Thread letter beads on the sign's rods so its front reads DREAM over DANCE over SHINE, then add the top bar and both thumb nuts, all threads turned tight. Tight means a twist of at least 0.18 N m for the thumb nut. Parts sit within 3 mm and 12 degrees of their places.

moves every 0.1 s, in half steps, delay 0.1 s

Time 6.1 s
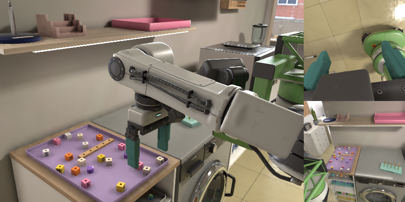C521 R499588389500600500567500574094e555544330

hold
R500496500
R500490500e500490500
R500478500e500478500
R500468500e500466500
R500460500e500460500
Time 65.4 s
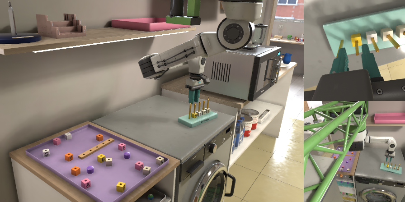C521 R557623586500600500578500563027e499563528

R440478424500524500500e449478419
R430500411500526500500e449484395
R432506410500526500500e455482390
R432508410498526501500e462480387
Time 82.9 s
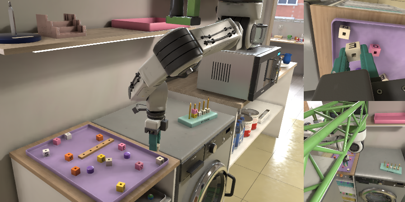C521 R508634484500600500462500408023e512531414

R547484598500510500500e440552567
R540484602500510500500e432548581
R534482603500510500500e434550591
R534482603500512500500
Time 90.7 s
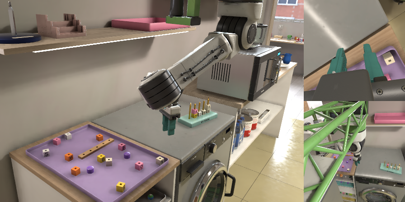C521 R518635504500600500551500414033e510556424

R468520396500464500500
R473518404500468500500e582470430
R481514425498474501500
R488510449498482501500
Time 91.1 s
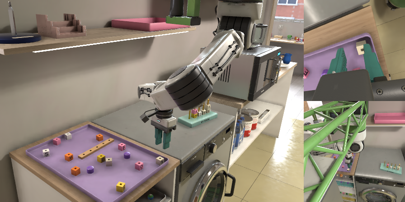C521 R512638484500600500570500428033e526550408

R493504474500492500500
hold
R500500500
hold
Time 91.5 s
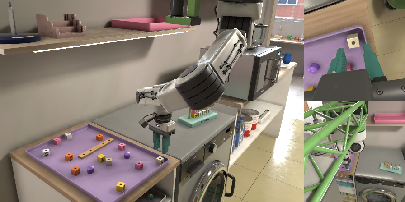C521 R511639481500600500572500431033e529548406

hold
hold
R498510501
R498524501
R499536503500498500500
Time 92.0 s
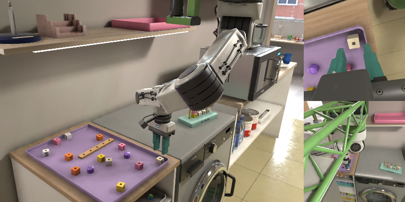C521 R511642481500600500572500431033e529550407

R499540503
R498534501
R500526500
hold
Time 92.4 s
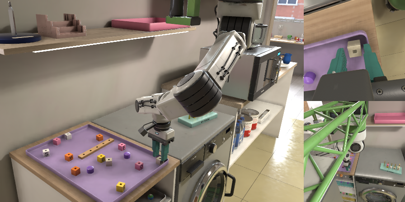C521 R511649481500600500573500432033e529554409

R500504500
hold
R500500500500500500481
hold
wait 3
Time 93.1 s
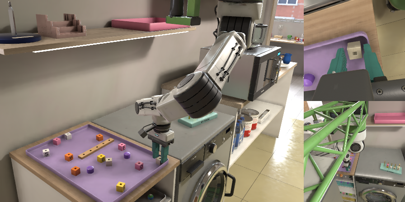C521 R511649481500600500573500432030e529554409

hold
hold
hold
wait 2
R500484500
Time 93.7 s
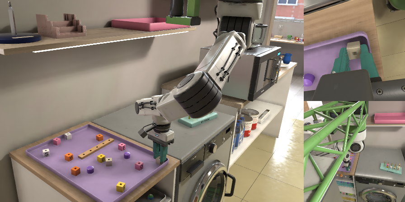C521 R511649481500600500573500432023e529554409

R501464502
R501438506e497470490
R503422517e487468498
R510432548499502498500e463492520
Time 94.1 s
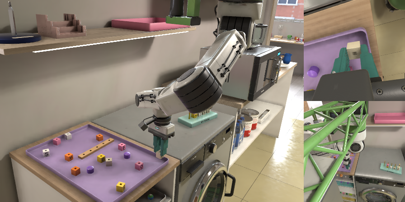C521 R511638483500600500573501432023e528549407

R516454581
R521470601500502500500
R523476605500504500500
R523480605
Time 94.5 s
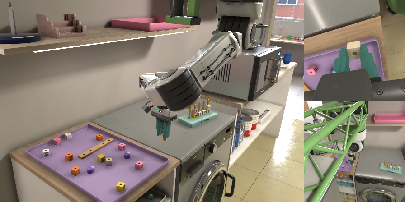C521 R515630502500600500572500430023e513556421

R528482605500502500500
R536480602
R544480597500502500500
R553480592500504500500e465552617
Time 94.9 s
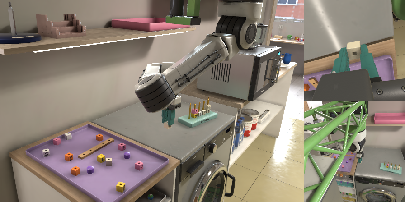C521 R522626523500600500571500429023e500566444

R562480587e471546622
R568480583501502502500e462518630
R572480578e458490640
R571478579500504500500e466480644
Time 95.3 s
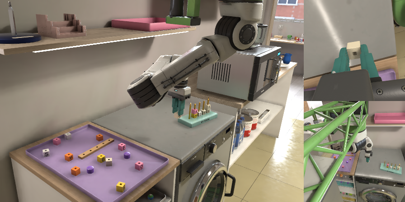C521 R536622541499600500569500428023e493571472

R567476581e475472648
R565478585e495482643
R561480589502502499500e505478637
R556486593502504499500e513472630
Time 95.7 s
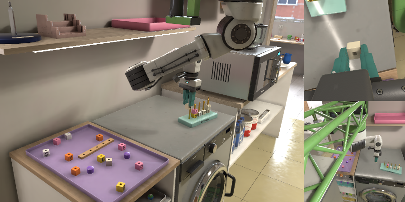C521 R550617559500600499568500427023e491566503

R552492595e526480620
R551494596e539492607
R551496596502502499500
R547498590502504499500
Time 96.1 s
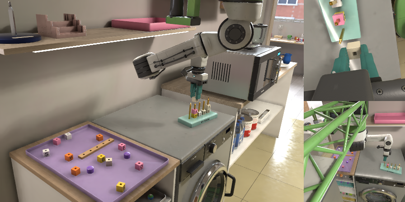C521 R561616579500600499567500426023e498563527

R543500584
R532500565
R520500544
R508500521
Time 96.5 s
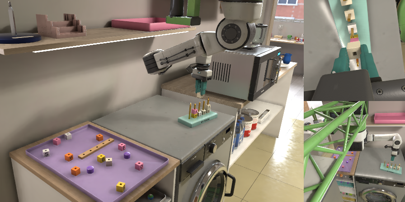C521 R568616593500600500566500425023e506562539

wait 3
R500500500
hold
hold
R500510496498502501500
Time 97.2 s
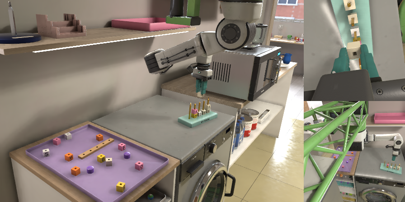C521 R568616594500600500566500425023e506563540

R499522494
R499530494
R500530496
R502528499e501504497
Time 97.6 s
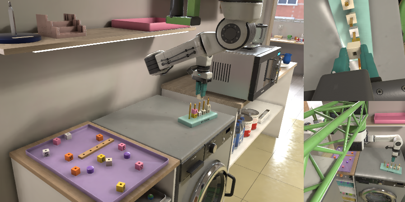C521 R568621593500600499565500424023e507565538

R502526499e502504499
R500524500
R500526500
R500532500
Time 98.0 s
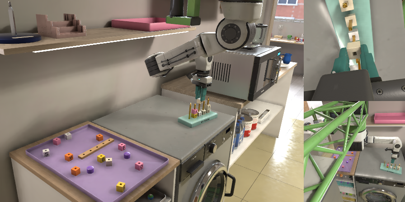C521 R568626593500600499565499424023e507567538

R500536500
R500538500
R500538500
R500530500
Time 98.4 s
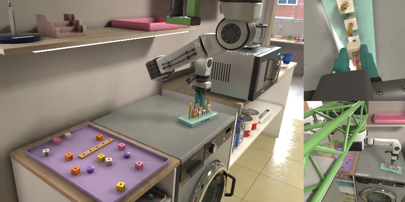C521 R568635593500600499565499424023e509571536

R500520500501500502510
hold
hold
hold
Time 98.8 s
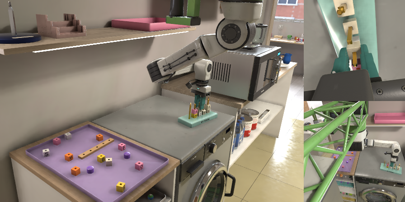C521 R568638593499600500565500424025e510572536

hold
hold
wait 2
R500482500
R500460500
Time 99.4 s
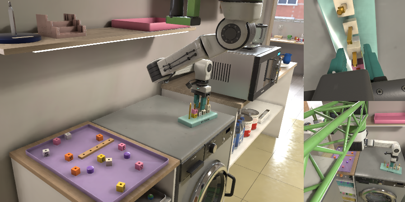C521 R568637593499600500565500424033e509571536

R499430498
R490416492e477460504
R462430472500498500500e456464473
R430460449499496498500
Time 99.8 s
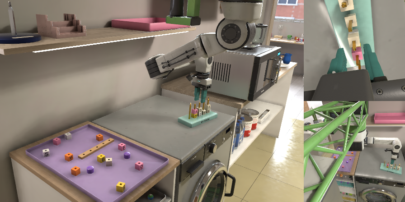C521 R567623592499600500565501424033e504564535

R412486436499496498500
R408498432498496501500
R408504432498494501500
R407506430500494500500e456486391
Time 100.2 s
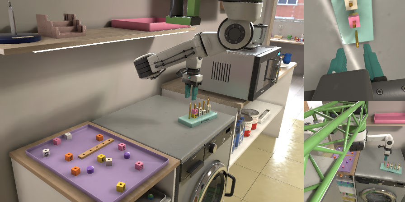C521 R548620579499600500568500426033e492564514

R408508432500494500500
R408510432
R408512432498496501500
R408514432500494500500
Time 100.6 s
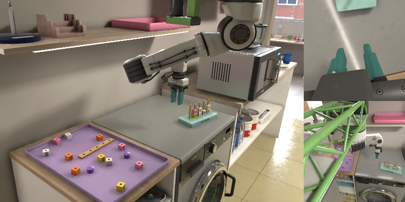C521 R529622564500600500570500429033e486561490

R408514432500494500500
R408514432500494500500
R409514434e504474409
R409514434498496501500
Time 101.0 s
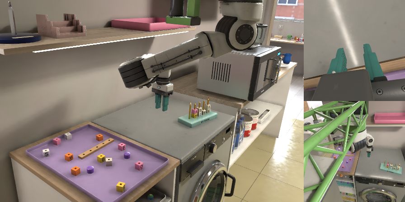C521 R509625550500600500573500432033e486557468

R408512432500494500500
R408514432500494500500
R408514432500494500500
R409514434500494500500
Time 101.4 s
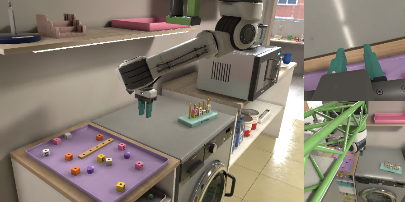C521 R490628535500600500576500434033e490554453

R408514432500494500500
R408512432e515486458
R408512432500496500500e511486468
R408514432500494500500e511492475
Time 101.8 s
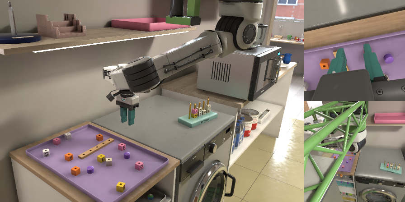C521 R470631521500600500578500437033e493551444

R409516434501494502500e509498483
R409514434501494502500
R409514431
R409514431498496501500
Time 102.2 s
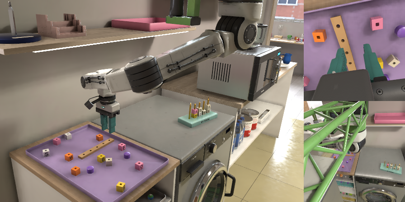C521 R450634506500600500580500441033e495551441

R409514434498494501500
R410514435500494500500e490502522
R411512437501494502500e485502530
R417510440e482506536
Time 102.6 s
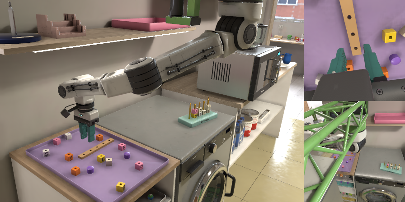C521 R431638492501600500583499444033e493552446

R437510454499496503500e485506533
R458506469
R478502487
R493500497
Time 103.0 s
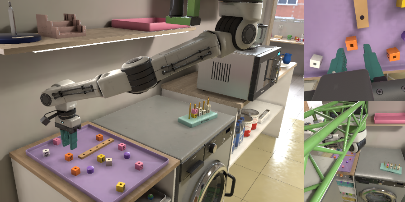C521 R419639483500600500584500445033e490553451

R500500500
hold
hold
R499514503500502500500
R499530505500504500500
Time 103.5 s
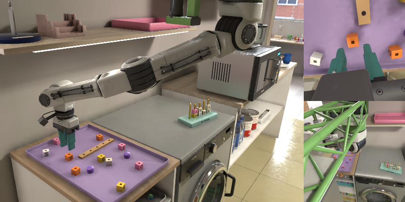C521 R419640483500600500584500445033e490554452

R500546507
R499552503500502500500
R500548500
R500534500
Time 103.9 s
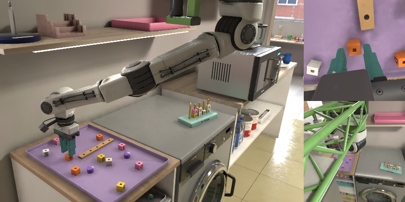C521 R419649484500600500583500444033e490560458

R500516500
hold
hold
R500498500500500500481
hold
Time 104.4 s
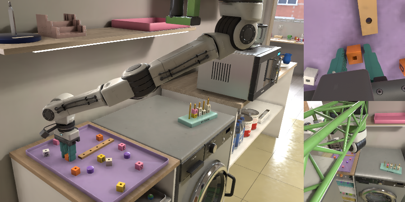C521 R419653484500600500582500443033e490561459

hold
hold
hold
hold
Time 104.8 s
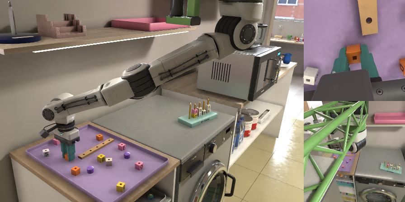C521 R419653484500600500582500443023e490561459

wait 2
R500484500
R503462501
R508436505
R518422515500502500500e501454451
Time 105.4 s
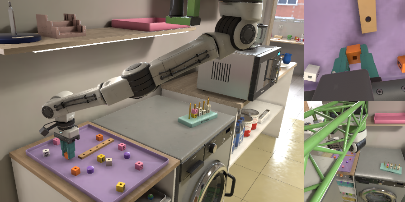C521 R419645484500600500582500443023e491557454

R547436535e506458448
R574460553499504498500
R588478564501504497500
R590482567502504499500
